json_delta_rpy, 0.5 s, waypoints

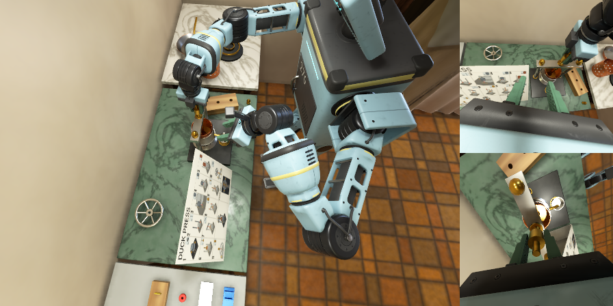R 524 24 1071, 0 -1 -100, -94 33 0, 30. L 422 202 1198, 60 -28 -75, -42 -91 0, 42. Base. Camera 427 523 1801, -3 -37 -93, -100 8 0

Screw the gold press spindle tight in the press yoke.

{"right": {"position": {"x": -0.1, "y": 0.1, "z": -0.1}, "rotation": {"roll": 0.0, "pitch": 0.0, "yaw": 0.4}, "grip": 0.37}, "left": {"position": {"x": 0.0, "y": 0.0, "z": -0.1}}, "base": {"forward": 0.1, "left": 0.1, "turn_left": 0.0}}
